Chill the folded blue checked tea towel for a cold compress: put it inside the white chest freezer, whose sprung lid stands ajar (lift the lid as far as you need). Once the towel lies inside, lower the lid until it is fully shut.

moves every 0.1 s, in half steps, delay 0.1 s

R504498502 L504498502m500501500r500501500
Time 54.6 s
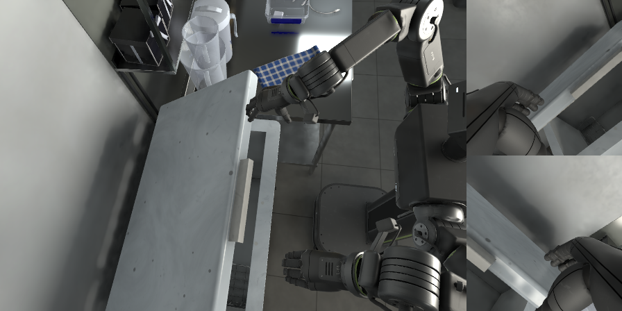C567 R506666342500600500401500515080t513490603i518589604m503590605r489590602l476588586e589634385 L523653255500600500599500485080t513510603i518411604m503410605r489410602l476412586e608641223

R509506513501500502500t500506501i500494501m500494500r500494500l500496502 L500502503501500502500t500494501i500506501m500506500r500506500l500504502
R515520530501498504500t500511501i500489501m500488500r500488500l500491504e509504542 L498506504504502505500t500489501i500511501m500512500r500512500l500509504
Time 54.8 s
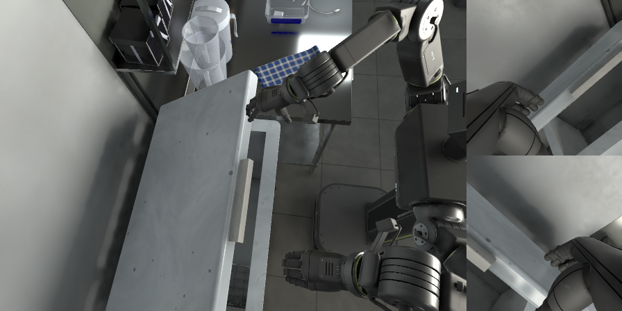C567 R506667342500600500401500515080t513491604i518588605m503589605r489589602l476587586e590634385 L523653255500600500599500485080t513509604i518412605m503412605r490412602l476413586e608641222

R525540555503494510500t500508501i500488501m500488500r500488500e516512584 L492514506509504508500t500489501i500513501m500512500r500512500
R538560578504492515500t500505500i500496500m500495500r500496500e520526619 L488520508513506512500t500488500i500511500m500512500r500512500
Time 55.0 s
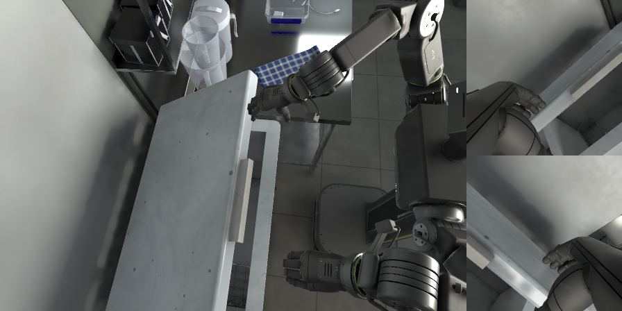C567 R507668344499600501401499515071t513497605i518580606m503581605r490581602l476582589e590634387 L522654255499600502599501484071t513503605i518420606m503419605r490418602l476418589e608641222

R546572595506490516500t500503500r500497500l500497502e523544641 L484526509514508514500t500494500i500502500m500504500r500506500l501505502
R551578601507490518500t500517500i500493500m500496500r500498500e528558644 L482528510516508515500t501482500i500508500m500505500r500505500l501507502
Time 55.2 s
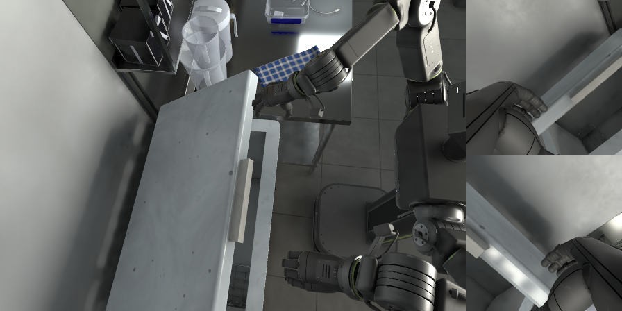C567 R510674351494600502401494512066t513499605i518578606m503578605r490579602l476579590e592635396 L521656255495600506598506483058t513497605i518426606m503425605r490425602l476421590e608643220

R551580601507488518500t500502500i500498500m500497500e530570640 L482530507519508516500t500498500i500502500r500502500l500508502
R550580599507488518500t501514500i500493500m500495500l501499500e539576629 L481530506519508516500t500497500i500504500m500505500r500504500l500505501
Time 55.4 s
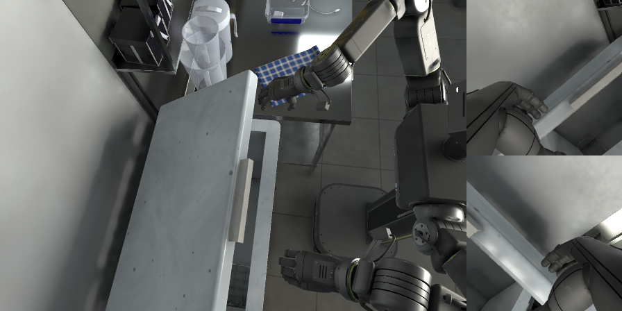C567 R514680360489599504401488509056t513507605i518575606m503577605r490577602l476578591e594640408 L519659256491599510598510481049t513489605i518428606m503427605r490427602l477426591e608646217

R550582599507488518500t500494500i500502500m500499500e542590624 L481530506519508516500t500491499i500505500
R551582601509490516500m500501500e553598615 L481530506519508516500t502471493i500515498m500508499
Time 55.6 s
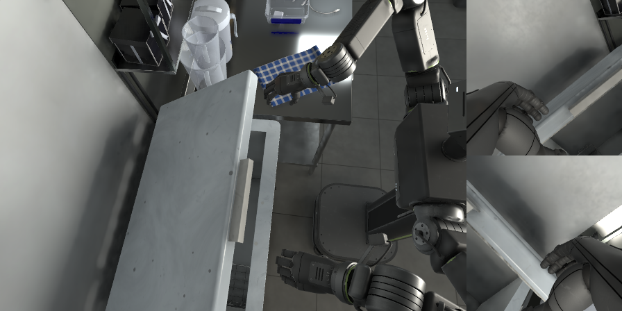C567 R517687368483598505402483505051t513510605i518573606m503574605r490576602l477577591e597646420 L517661257487598516596516479047t513490605i518430606m503430605r490429602l477429592e607649214

R551582601509490516500e556616610 L482530507519508516500t500495500i500503500m500502500
R550582602509490516500m500501500l500499501e568626602 L482530507516508515500t499511501i500496500m500499500
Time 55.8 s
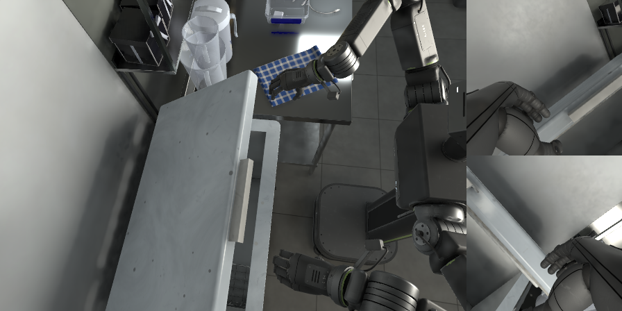C567 R522696379477597507403476501059t513504605i518575606m503576605r490576602l477577591e604659435 L514664257482596523595523478022t514471602i518439605m503434605r490431602l477429592e606654209

R550582602507490518500 L481530506516508515500
R550582599507490518500l500499500 L480530507517508517500i500496500
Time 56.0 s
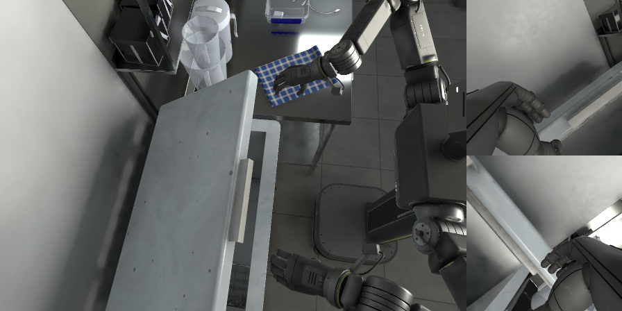C567 R525703388471595508404471497060t513503605i518575606m503576605r490576602l477577591e610670443 L512667258479594527593528477041t513486605i518432605m503432605r490431602l477429592e606658207

R550582599507490518500l500501500 L480530507519510516500
R550582599507490518500 L481530506519510516500
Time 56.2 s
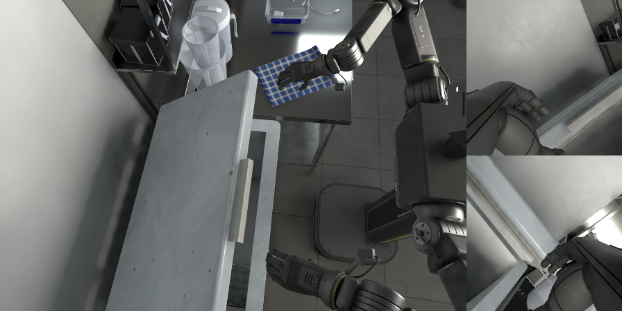C567 R529709396466594509406466494060t513503605i518575606m503576605r490576602l477576591e618683449 L510669259475591533591534476046t512490605i518432605m503431605r490431602l477429592e604662204

R551582601507490515500l500501500 L480530504517508514500
R553580602507490515500e631652491 L481532506517508514500
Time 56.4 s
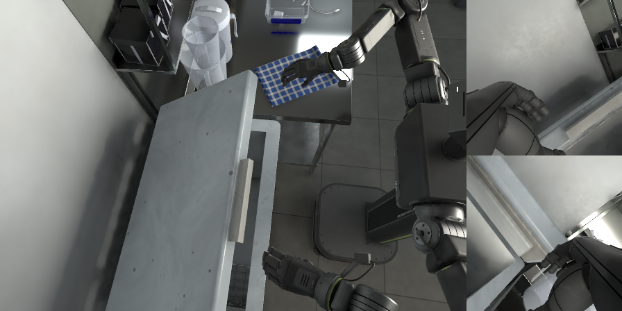C567 R532715403462592509408463491060t513503605i518575606m503576605r490576602l477578591e623690451 L509671259473589537589538475046t512490605i518432605m503431605r490431602l477429592e604665203

R554578604505490512500 L481532506519508516500
R554574607505490509500e634590460 L481532506519508516500
